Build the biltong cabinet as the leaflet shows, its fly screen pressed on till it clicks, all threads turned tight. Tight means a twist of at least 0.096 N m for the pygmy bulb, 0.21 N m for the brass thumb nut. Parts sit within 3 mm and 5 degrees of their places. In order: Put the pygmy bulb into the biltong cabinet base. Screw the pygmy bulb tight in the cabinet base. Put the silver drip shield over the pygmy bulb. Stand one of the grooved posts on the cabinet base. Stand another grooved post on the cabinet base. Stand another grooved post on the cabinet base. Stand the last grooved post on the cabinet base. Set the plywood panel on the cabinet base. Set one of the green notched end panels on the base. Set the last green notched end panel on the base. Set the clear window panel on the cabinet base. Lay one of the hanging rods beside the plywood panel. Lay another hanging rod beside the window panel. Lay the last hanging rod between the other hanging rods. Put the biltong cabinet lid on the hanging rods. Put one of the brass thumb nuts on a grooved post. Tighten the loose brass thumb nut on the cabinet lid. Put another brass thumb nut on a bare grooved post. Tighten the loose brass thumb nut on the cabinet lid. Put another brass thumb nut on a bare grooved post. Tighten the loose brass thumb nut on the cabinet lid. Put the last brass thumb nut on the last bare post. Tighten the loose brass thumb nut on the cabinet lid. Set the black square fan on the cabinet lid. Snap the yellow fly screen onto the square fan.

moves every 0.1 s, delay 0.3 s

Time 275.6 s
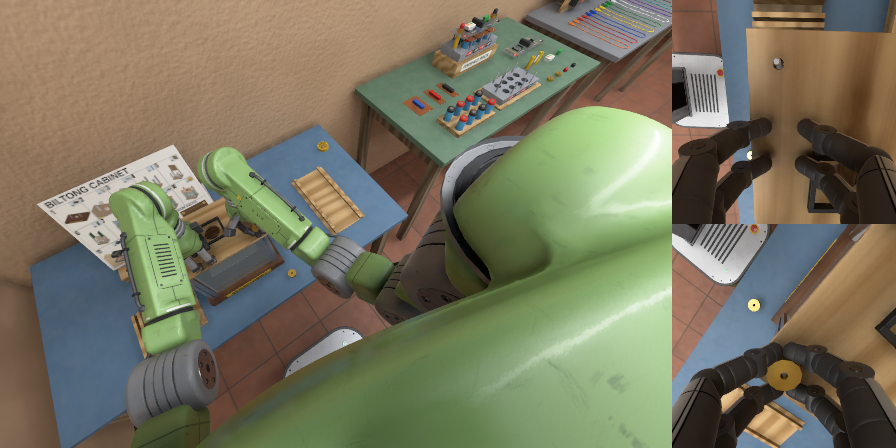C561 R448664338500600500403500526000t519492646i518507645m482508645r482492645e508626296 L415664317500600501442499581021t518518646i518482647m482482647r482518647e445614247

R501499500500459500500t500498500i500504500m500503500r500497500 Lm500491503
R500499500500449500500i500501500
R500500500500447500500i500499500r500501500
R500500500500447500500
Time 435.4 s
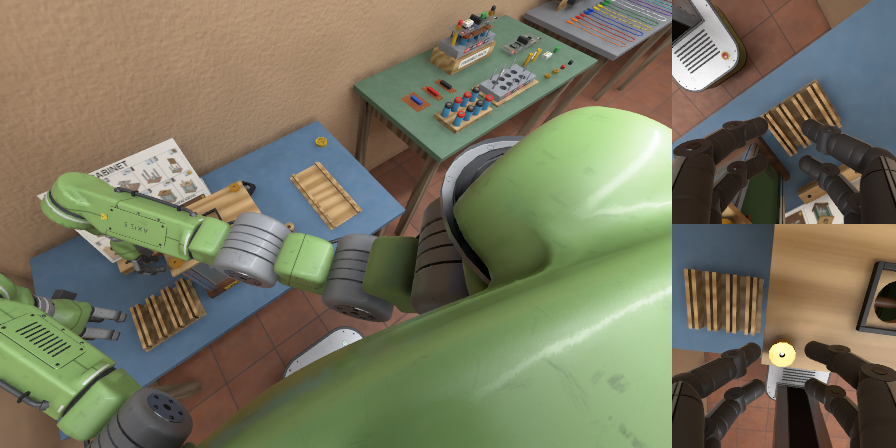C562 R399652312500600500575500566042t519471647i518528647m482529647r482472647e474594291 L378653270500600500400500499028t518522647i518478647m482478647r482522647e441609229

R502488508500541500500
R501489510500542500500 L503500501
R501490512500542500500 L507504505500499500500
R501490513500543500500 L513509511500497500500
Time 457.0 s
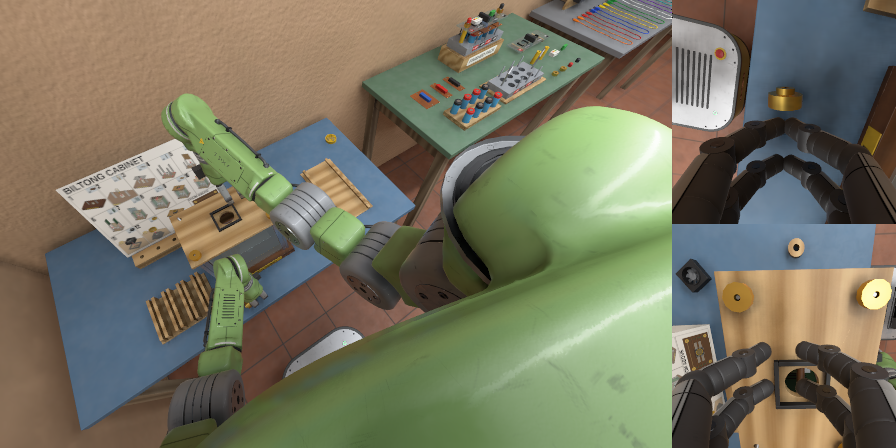C562 R431652360500600500558500418020t519482647i518518647m482518647r482482647e490604312 L437725305500600500428500570000t519506647i518494647m482494647r482506647e453630236

L496496495i500505497m500506497
L496496495t500497498m500505497
L497496495r500495498
L497495495t500498499i500504498m500504498r500496498
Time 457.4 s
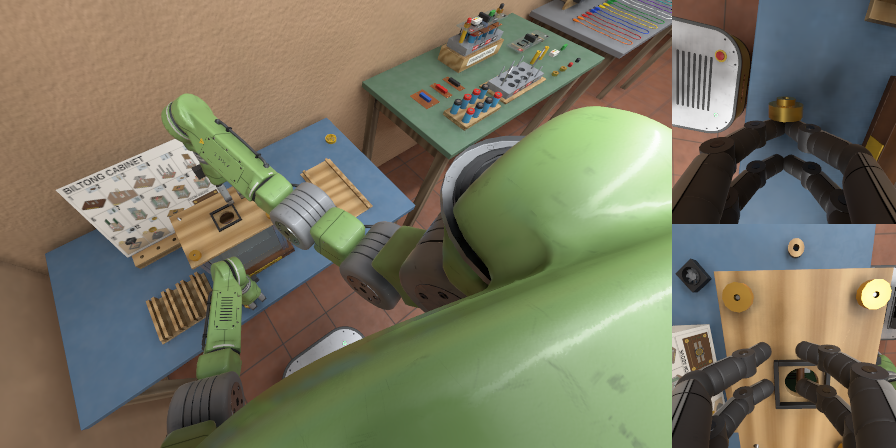C562 R431652360500600500558500418020t519482647i518518647m482518647r482482647e490604312 L435725303500600500429500570000t519506647i518494647m482494647r482506647e453630235

L496491495t500503499i500498499m500498499r500502499
L495487495t500512500i500488500m500489500r500512500
L496487494500498500500t500516500i500483500m500484500r500516500
L496488495500495500500r500514501
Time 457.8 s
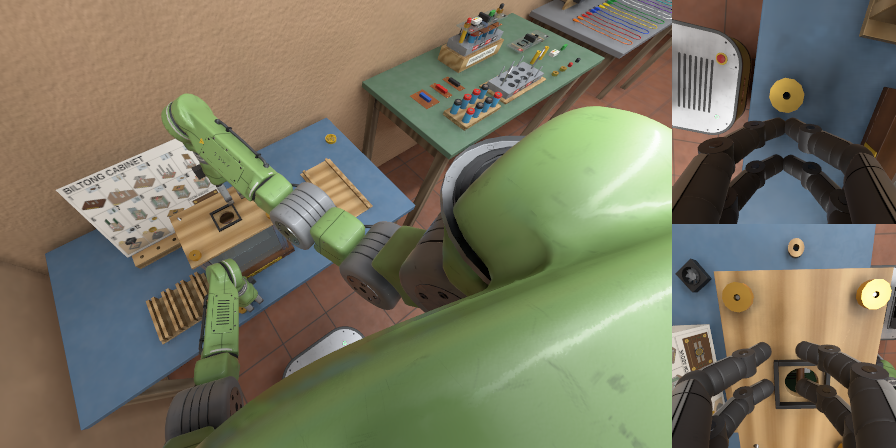C562 R431652360500600500558500418020t519482647i518518647m482518647r482482647e490604312 L433724301500600500429500570000t519507646i518494646m482494646r482506646e453630233

L495492494500486500500t500506500
L494494494500478500500i500497500
L494495492499472500500r500501500
L493494492500470500500t500499500i500501500m500501500
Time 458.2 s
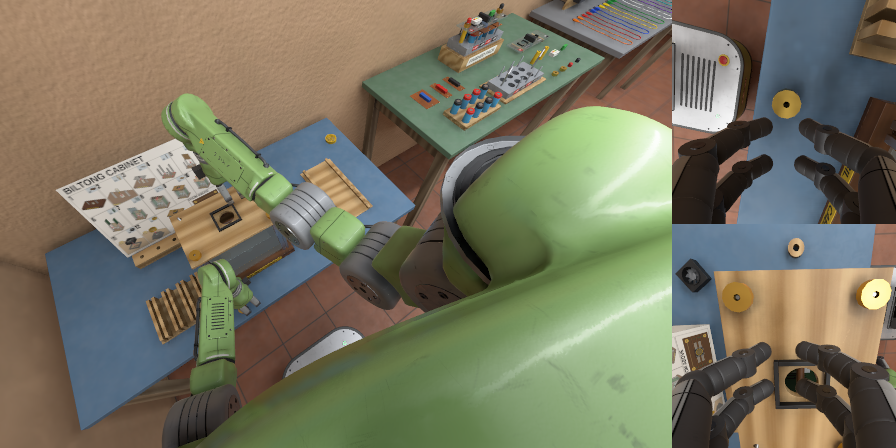C562 R431652360500600500558500418020t519482647i518518647m482518647r482482647e490604313 L431719299500600500426500568026t519522646i518480646m482480646r482520646e454629230

L493494491500471501500m500501500r500499500
L495495492500476500500
L496496495500483500500
L498498497500490500500
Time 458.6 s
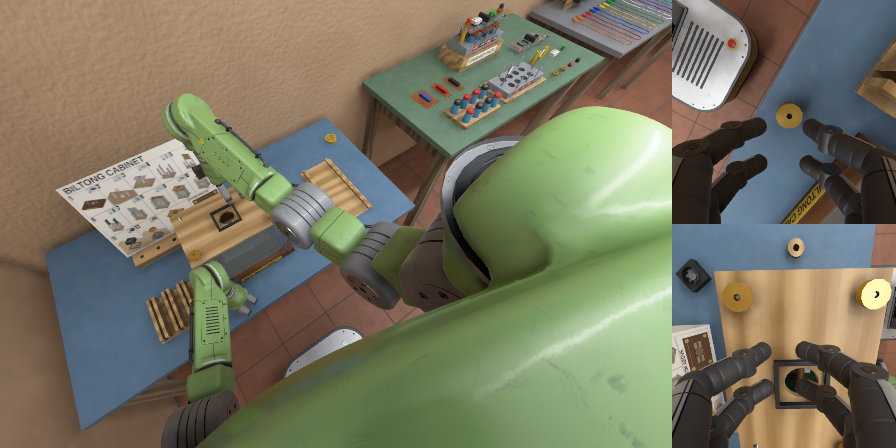C562 R431652360500600500558500418020t519482647i518518647m482518647r482482647e490604313 L428716296500600500407500536030t519523646i518477646m482477646r482523647e454629227

hold
hold
hold
hold
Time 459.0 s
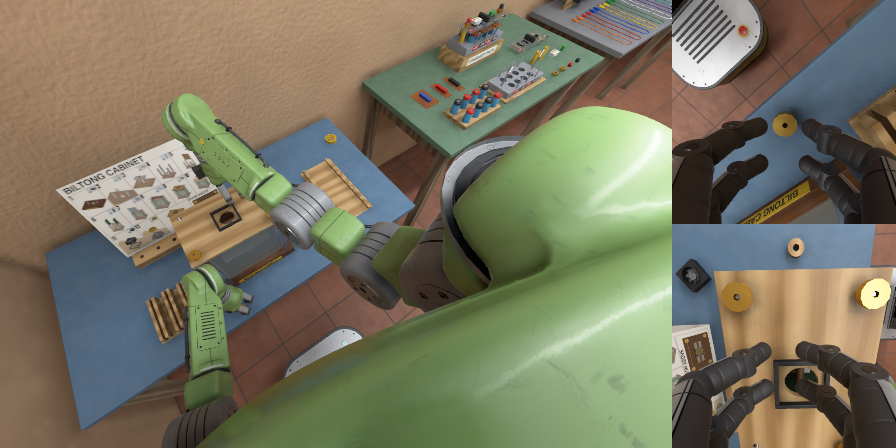C562 R431652360500600500558500418020t519482647i518518647m482518647r482482647e490604313 L426715294500600500400500509028t519522646i518478646m482478646r482522647e455630225

hold
L501500498
hold
L501500499
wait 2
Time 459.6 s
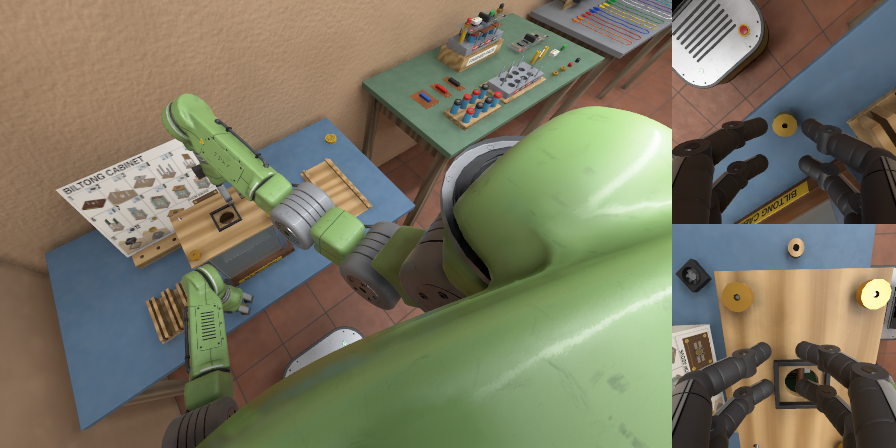C562 R431652360500600500558500418020t519482647i518518647m482518647r482482647e490604313 L426715294500600500400500509028t519522646i518478646m482478646r482522647e455630225

L501506500
L500512501
L500516501
L500517501
L501517500
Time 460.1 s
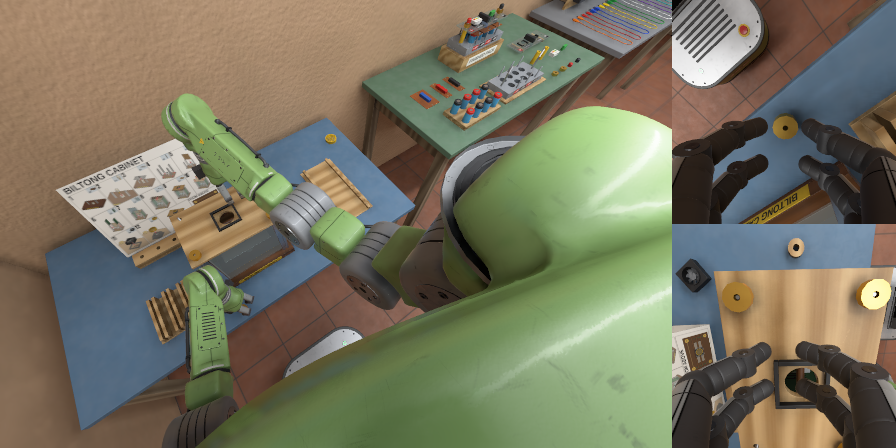C562 R431652360500600500558500418020t519482647i518518647m482518647r482482647e490604313 L426717294500600500400500509028t519522646i518478646m482478646r482522647e455630226

L501516499t500498500i500502500m500502500r500497500
L501513499t500496500i500504500m500504500r500495500
L501509499i500504500m500504500r500495500
L501504500t500496500i500504500m500504500r500495500
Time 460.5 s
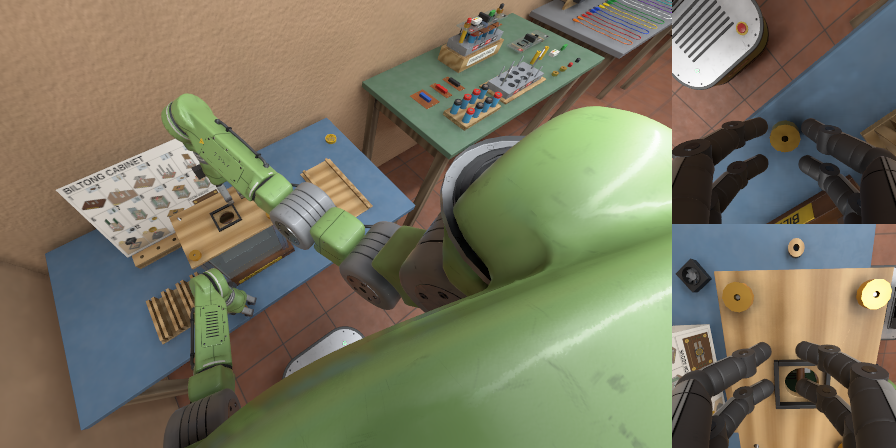C562 R431652360500600500558500418020t519482647i518518647m482518647r482482647e490604313 L426725294500600500400500509028t519522646i518478646m482478646r482522647e454632228

Lt500496500i500504500m500504500r500495500
Lt500496500i500504500m500504500r500495500
Lt500496500i500504500m500504500r500495500
Lt500496500i500504500m500504500r500496500
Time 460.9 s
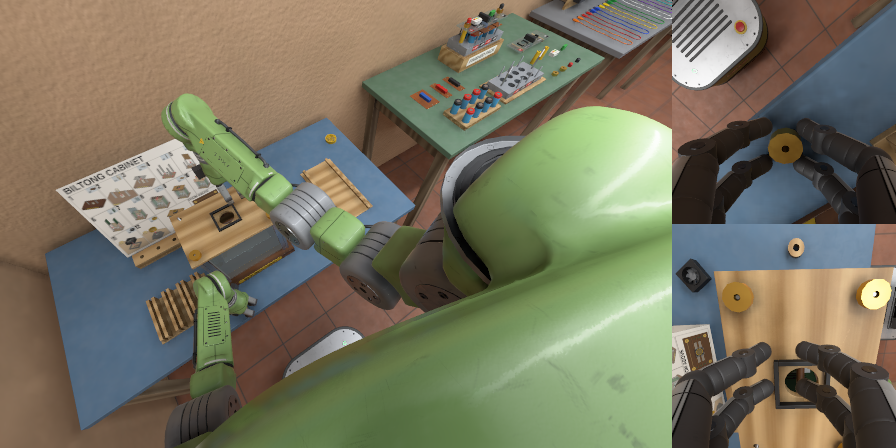C562 R431652360500600500558500418020t519482647i518518647m482518647r482482647e490604313 L426728294500600500400500509019t519517646i518483646m482483646r482516647e453633229

Lt500496500i500504500m500504500
Lt500499500i500503499m500503499r500496499
Lt500496498i500507497m500507497r500492496
hold
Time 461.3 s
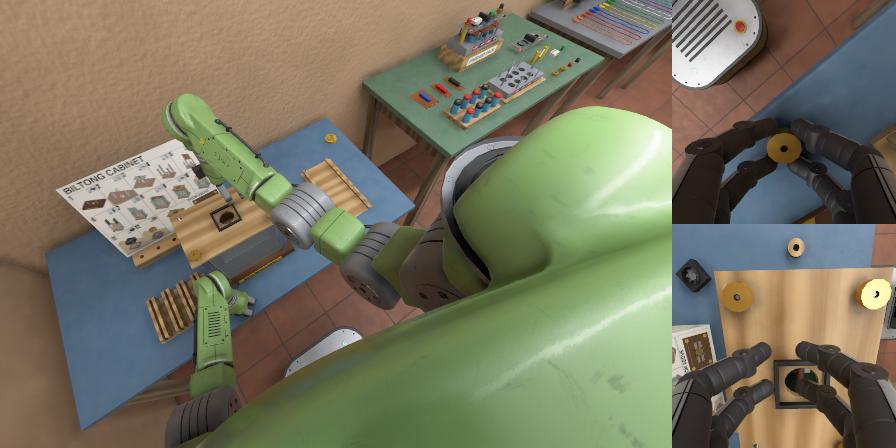C562 R431652360500600500558500418020t519482647i518518647m482518647r482482647e490604313 L426728294500600500400500509010t519512646i518487646m482487646r482511647e453633229

Lt500496498i500507497
R501499500 L500498499i500507497r500495498
R497502504 L500491499t500496498i500508497m500505498
R492506509 L500483500
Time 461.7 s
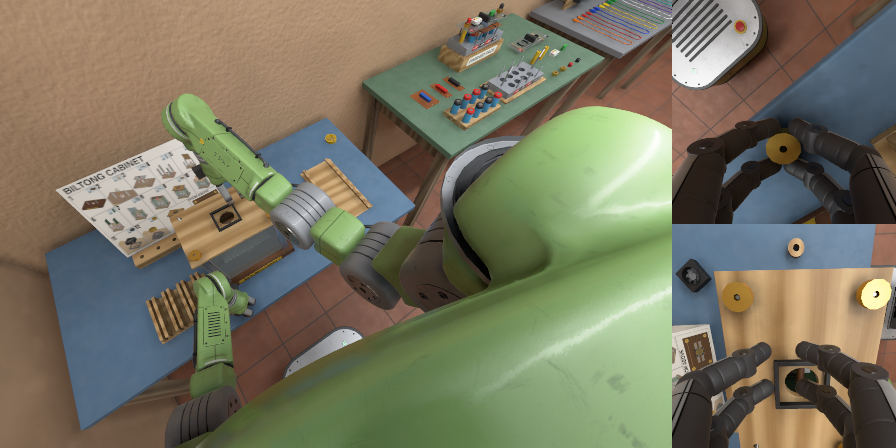C562 R431652360500600500558500418020t519482647i518518647m482518647r482482647e490604313 L426728294500600500400500509006t519511646i518488646m482491645r482507645e453633229

R488509513 L500479500500498500500r500495498
R486511515 L500478499499494500500t499495498i500508497r500494498
R488509512 L499474499499486500500t499494498i500510497m500506498r500493498e501491497
R493505508 L498467499500477500500t500493498i500511496m500507497r500491497
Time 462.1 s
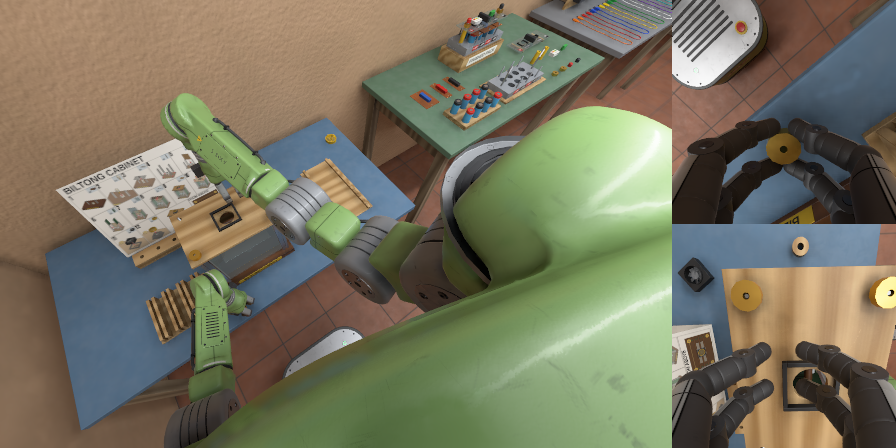C562 R428654363500600500558500418020t519482647i518518647m482518647r482482647e488603314 L426723295500600501400500508006t519511645i518489646m482492645r482507645e454632228

R498501503 L497457498500469500500t500493497m500508496
L496449497500464500500i500511495m500508497
L495447499500463500500i500512495m500507497
L494450500499465500500
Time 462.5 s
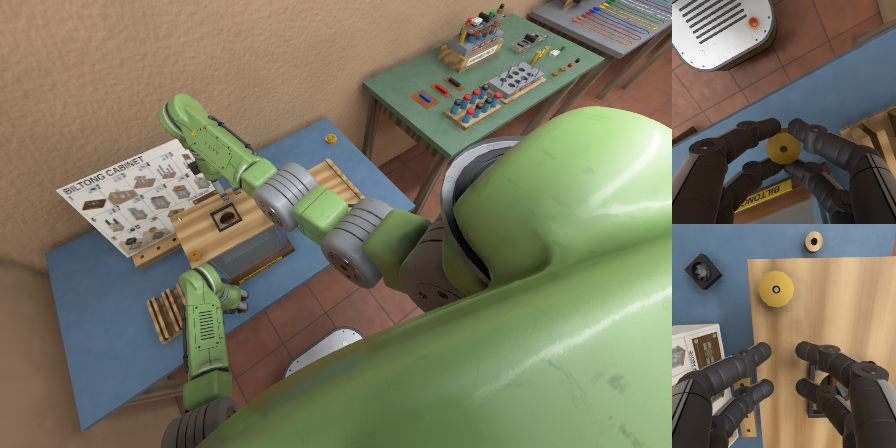C562 R424658367500600499558499418020t519482647i518518647m482518647r482482647e484598318 L426711294500600500401500483005t519510646i518489646m482492645r482506645e455629225

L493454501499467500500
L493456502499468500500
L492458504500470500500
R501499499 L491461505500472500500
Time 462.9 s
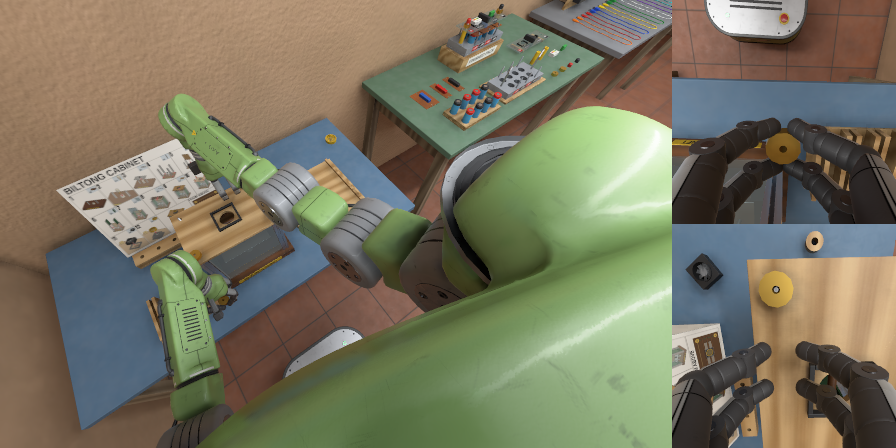C562 R423658368500600500558500418020t519482647i518518647m482518647r482482647e483598319 L423690294500600501423500436005t519510645i518489646m482493644r482506645e455625223

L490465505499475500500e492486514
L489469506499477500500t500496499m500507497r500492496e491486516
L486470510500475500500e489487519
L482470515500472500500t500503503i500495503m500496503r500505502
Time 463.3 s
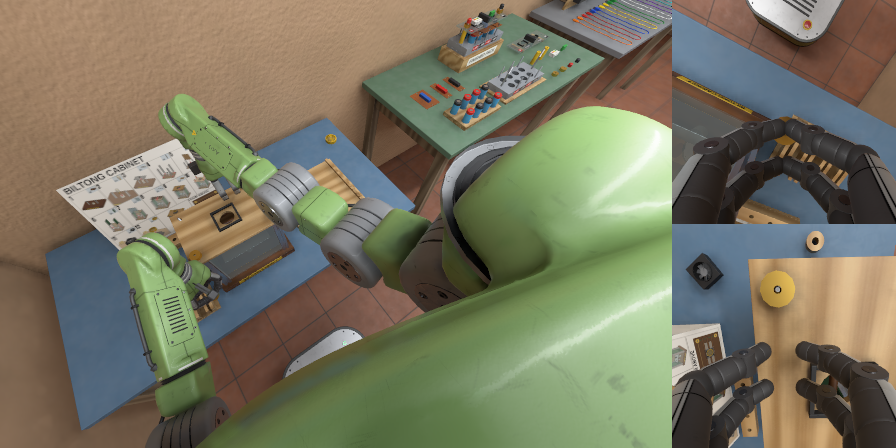C562 R423658368500600500558500418020t519482647i518518647m482518647r482482647e484598319 L419673295500600501457500410000t519507644i518495644m482494644r482504645e454621226

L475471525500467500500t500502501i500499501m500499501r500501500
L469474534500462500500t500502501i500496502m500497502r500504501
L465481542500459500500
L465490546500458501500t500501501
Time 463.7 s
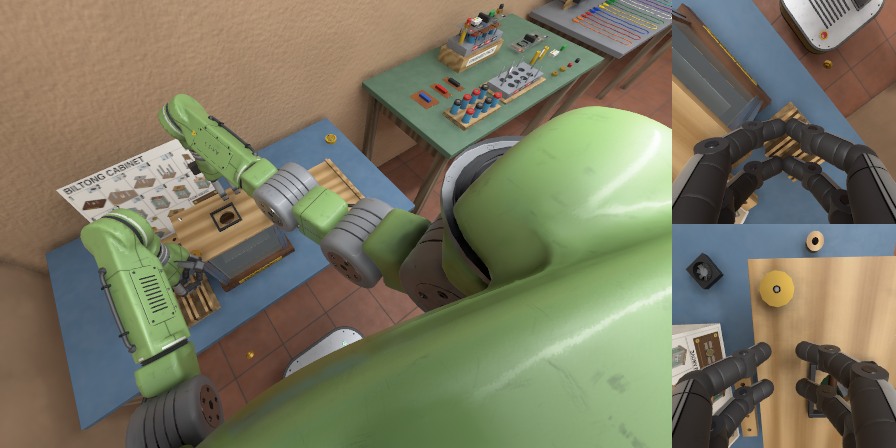C562 R423658368500600500558500418020t519482647i518518647m482518647r482482647e483598319 L412660301500600500495500400000t519508646i518493645m482492645r482507646e449615233

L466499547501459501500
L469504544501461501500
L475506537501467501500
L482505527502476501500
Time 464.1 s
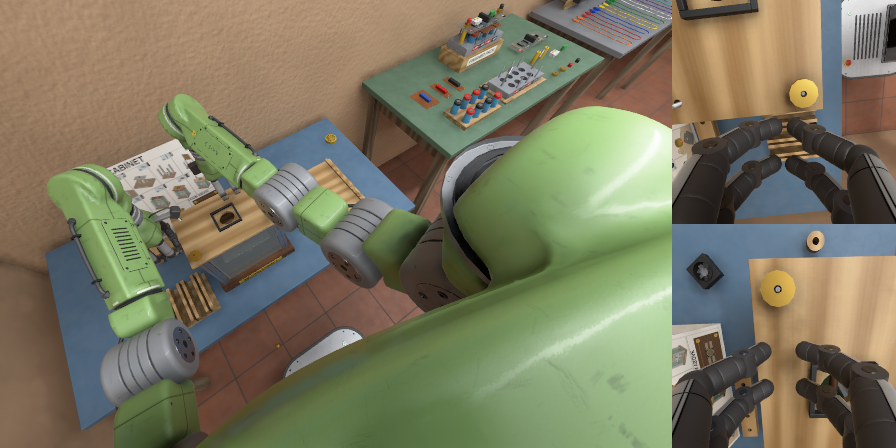C562 R423658368500600500558500418020t519482647i518518647m482518647r482482647e484598318 L397654319500600499553499415003t519510646i518490646m482491646r482509646e437610252

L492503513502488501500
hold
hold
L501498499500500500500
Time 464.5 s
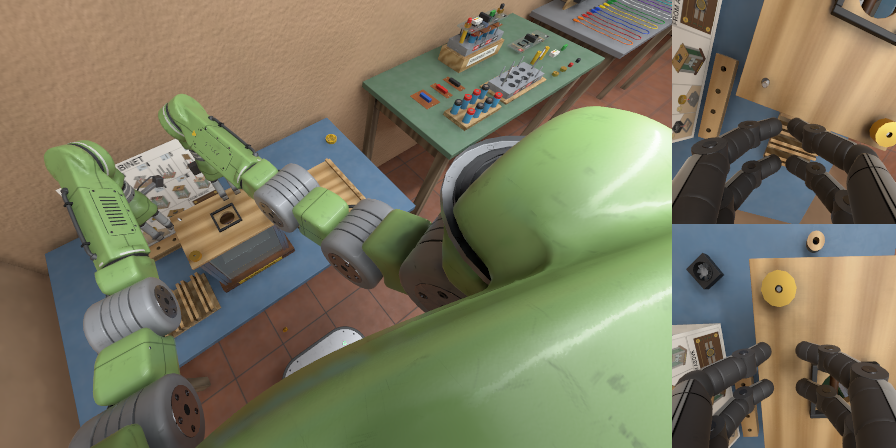C562 R424658367500600500558500418020t519482647i518518647m482518647r482482647e484598318 L387656333501600499584499445004t519510647i518490646m482490647r482510646e427607267

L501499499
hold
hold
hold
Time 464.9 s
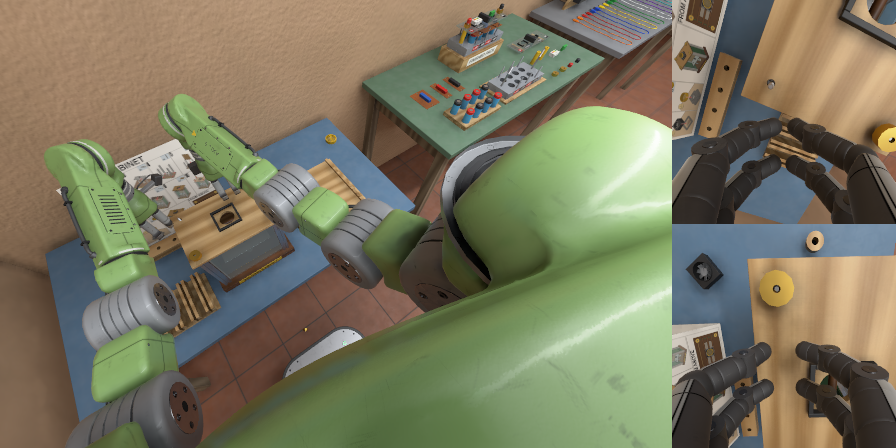C562 R423658367500600500558500418020t519482647i518518647m482518647r482482647e484598318 L386656333501600499584499446004t519510647i518490646m482490647r482510646e426607269

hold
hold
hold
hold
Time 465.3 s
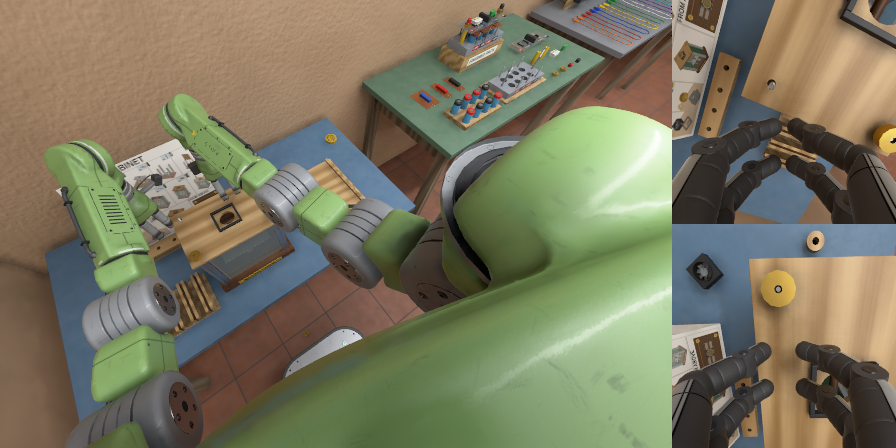C562 R424658367500600500558500418020t519482647i518518647m482518647r482482647e484598318 L386656333501600499584499446004t519510647i518490646m482490647r482510646e427607268

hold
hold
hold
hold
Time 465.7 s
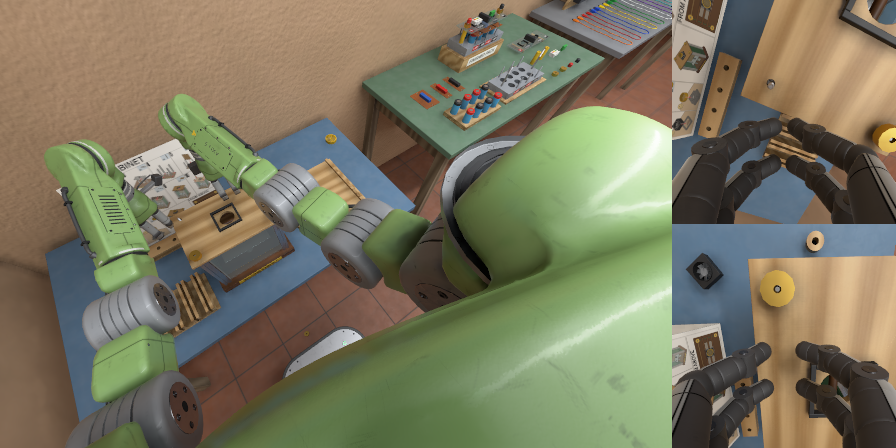C562 R423658367500600500558500418020t519482647i518518647m482518647r482482647e484598318 L386656333501600499584499446004t519510647i518490646m482490647r482510646e426607269

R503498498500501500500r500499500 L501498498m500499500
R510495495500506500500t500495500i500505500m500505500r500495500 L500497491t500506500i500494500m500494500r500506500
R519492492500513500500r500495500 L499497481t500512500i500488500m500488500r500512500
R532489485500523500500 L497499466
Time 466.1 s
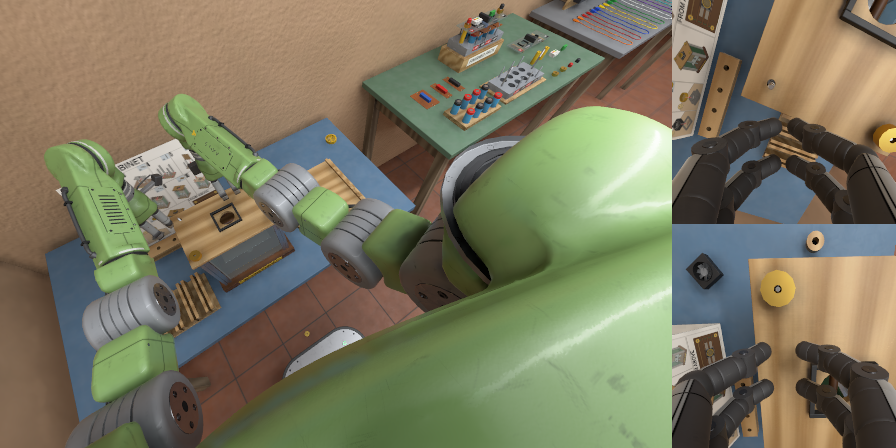C562 R424658367500600500558500418020t519482647i518518647m482518647r482482647e484598318 L386656333501600499584499446004t519510647i518490646m482490647r482510646e427607269

R544487479500533500500 L496501453
R554487474500540500500 L495501442
R559488472499544499500e541516474 L494501437500500500500
R560493471499545499500e544506470 L492502435
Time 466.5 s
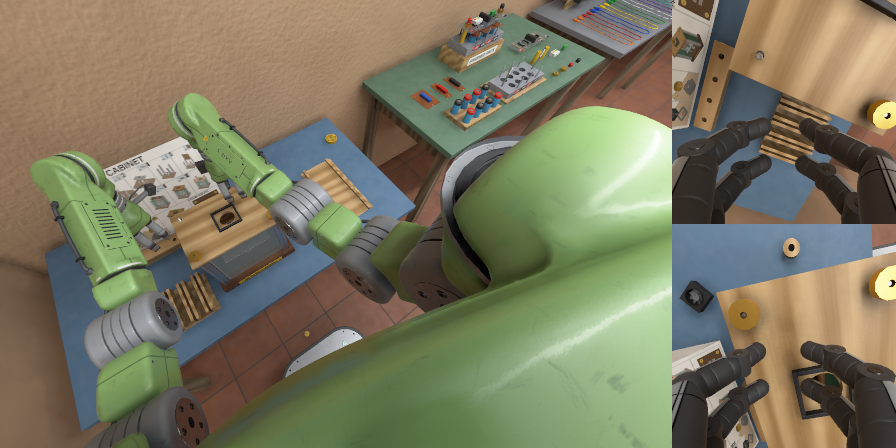C562 R433655363499600500535500406029t519477647i518522647m482523647r482478647e490604314 L385656323500600500584499446025t519521647i518480646m482480647r482520646e428610262

R560498472499545499500e545501467 L492503435
R558506475499543499500e543502468 L492503436
R553511479498540499500e538503470 L492503437
R543514484498534499500e529506476 L492503440
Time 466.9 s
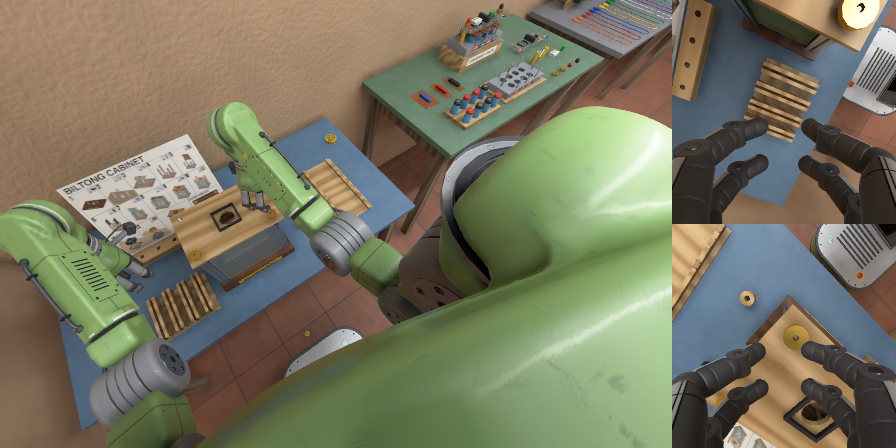C562 R457651352498600501473501404030t519477647i518523647m482523647r482477647e508613303 L382656297500600501584500446028t519522647i518478646m482478647r482521646e432616246

R534515488499527499500 L493503445499500500500
R523512492499518499500 L494503454
R514507495499511499500 L495502464
R507503498500505499500 L497501475
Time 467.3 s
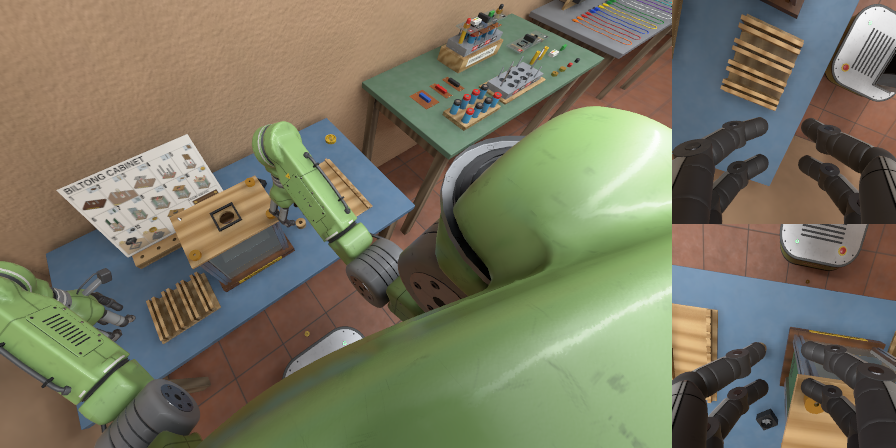C562 R477655345499600500427499431030t519477647i518523647m482523647r482477647e525615290 L378658272500600501584500446028t519522647i518478646m482478647r482521646e438618232

L499500485
L500500493
hold
hold
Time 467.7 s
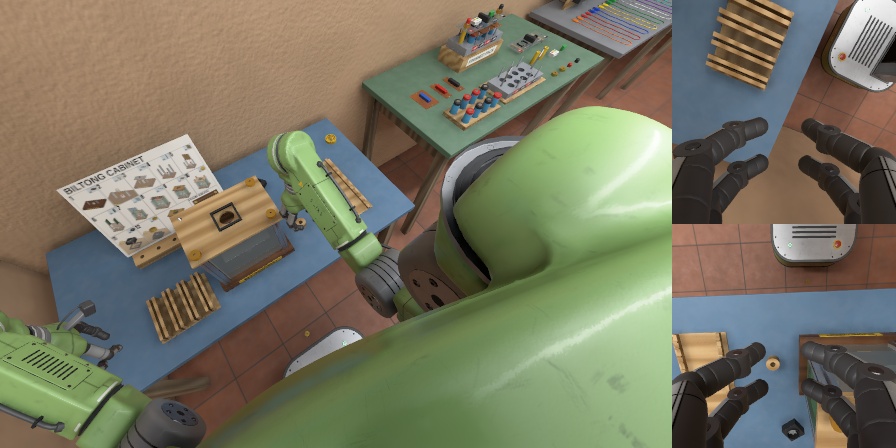C562 R482658343499600500418500443030t519477647i518523647m482523647r482477647e529618286 L376658258500600501584500446028t519522647i518478646m482478647r482521646e442618226

L501499499
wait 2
R501501499 L501500499
R501502499 L501501500
hold
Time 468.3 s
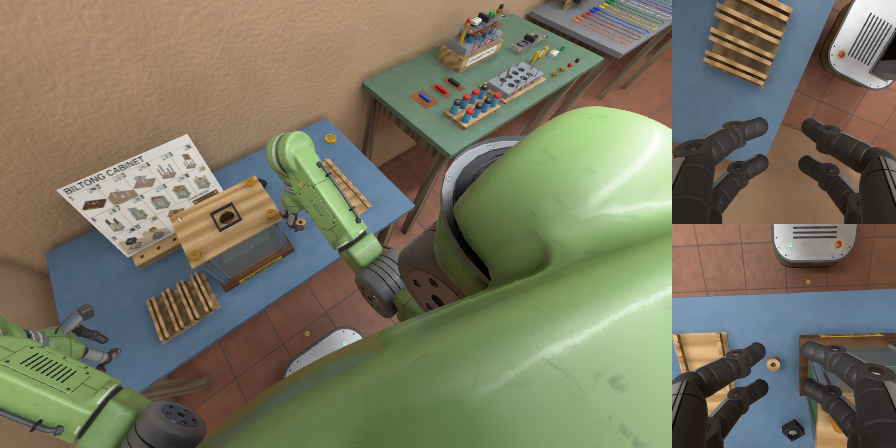C562 R482658343500600500418500442030t519477647i518523647m482523647r482477647e529618286 L376658257500600500584500446028t519522647i518478646m482478647r482521646e443618225

hold
L500499499
B496502500
B487506500
B474513500
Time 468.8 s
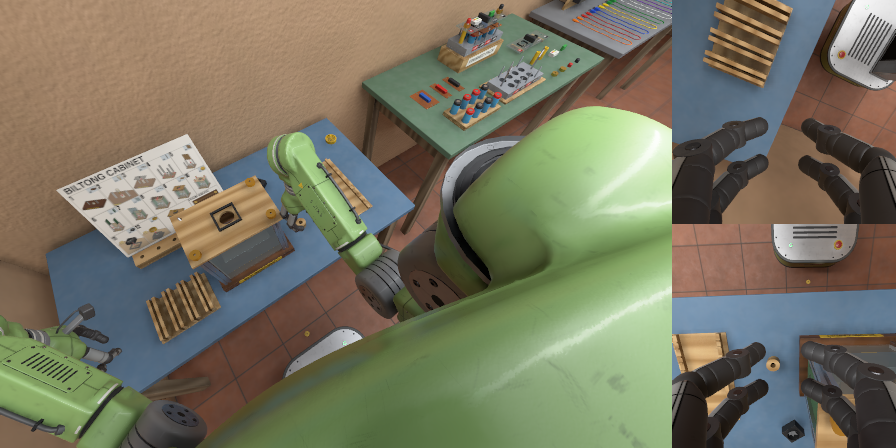C562 R482659343500600500418500442030t519477647i518523647m482523647r482477647e529618286 L376659257500600500584500446028t519522647i518478646m482478647r482521646e443618225

B462519500
B452523500
B446526500
B443527499
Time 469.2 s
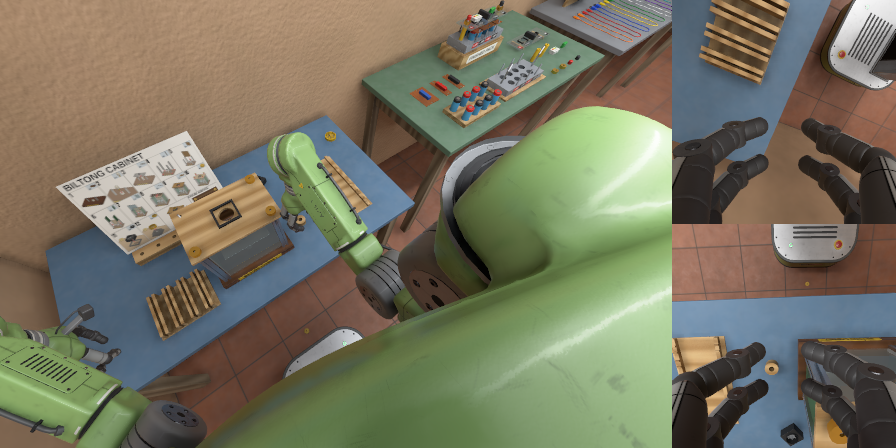C562 R483659341500600499418499442030t519477647i518523647m482523647r482477647e530618282 L376659256500600499584499446028t519522647i518478646m482478647r482521646e444618221

L500500501 B446526499
B451523500
R500502505 B460519500
B471514500
